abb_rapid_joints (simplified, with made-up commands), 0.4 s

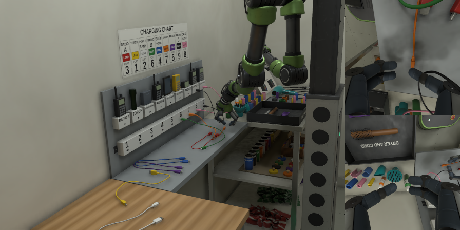R joints 44 -12 126 -20 -77 -131, 338 -490 218, 23 1 -97, 0 100 1, 21, tips 0 -19 129, 12 19 131, -12 19 131. L joints -57 21 55 -31 -49 -102, 406 -246 30, -7 -24 -97, 100 0 -7, 22, tips 0 20 129, 12 -18 130, -12 -19 131. Torso joints 816. Base. Camera -281 1555 646, 48 -83 -27, -87 -49 -6
T_ROB_R: MoveAbsJ [43.8,-12.3,126.0,-20.4,-77.3,-131.1], v10, fine, tool0;
T_ROB_R: g_MoveTo 20.7;
T_ROB_R: Set_thumb [0.0,-19.3,129.1];
T_ROB_R: Set_index [11.5,18.6,130.6];
T_ROB_R: Set_middle [-11.5,18.5,130.9];
T_ROB_L: MoveAbsJ [-56.7,20.8,55.2,-31.0,-49.3,-102.5], v10, fine, tool0;
T_ROB_L: g_MoveTo 21.6;
T_ROB_L: Set_thumb [0.0,20.0,129.3];
T_ROB_L: Set_index [11.5,-18.5,130.3];
T_ROB_L: Set_middle [-11.5,-19.0,131.1];
Set_torso [816.2];
Set_base [0.0,0.0,0.0];

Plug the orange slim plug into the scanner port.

T_ROB_R: g_MoveTo 20.9;
T_ROB_R: Set_thumb [0.0,-19.0,129.3];
T_ROB_R: Set_index [11.5,18.8,130.5];
T_ROB_R: Set_middle [-11.5,18.5,130.8];
T_ROB_L: MoveAbsJ [-55.9,21.9,52.7,-31.4,-47.6,-102.2], v30, fine, tool0;
T_ROB_L: g_MoveTo 21.3;
T_ROB_L: Set_thumb [0.0,20.1,129.2];
T_ROB_L: Set_index [11.5,-19.2,130.4];
Set_base [-0.1,0.0,0.0];
